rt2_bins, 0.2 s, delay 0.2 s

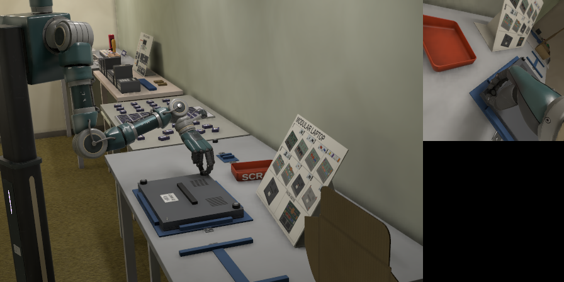R 343 -437 48, 0 -2 -100, -4 -100 2, 13, tips 19 33 123, 24 59 125, 5 64 125, -10 43 56, -22 42 51. Base. Camera -959 -1834 704, 67 69 -28, 71 -70 -4

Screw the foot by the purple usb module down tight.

0 129 128 129 128 129 90 255 127 127 128 128 129 128 128 128 128 128 128 128 128 128 128 128 128 128
